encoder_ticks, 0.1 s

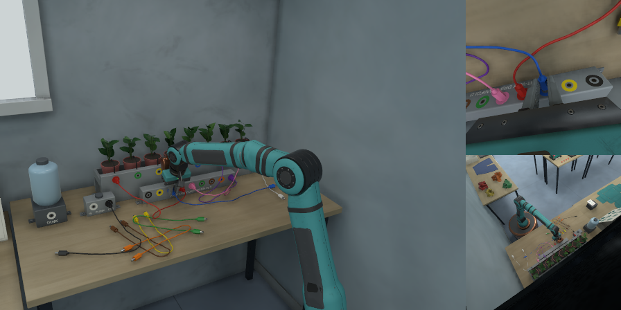R joints -7 16 91 -7 54 20, 875 73 51, 34 -6 -94, 17 99 0, 16. Camera -440 917 910, 68 -61 -40, -65 -76 5
1973,2224,3087,1970,2660,2271,16

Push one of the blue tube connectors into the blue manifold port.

1976,2235,3076,1962,2640,2273,0
